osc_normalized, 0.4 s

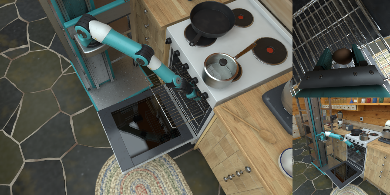R 753 348 600, 29 58 -76, 89 -46 -1, 56. Camera 1196 -268 1989, -39 20 -90, 51 86 -3

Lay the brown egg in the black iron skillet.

[-0.164, -0.376, 0.048, 0.033, 0.144, 0.063, -0.17]
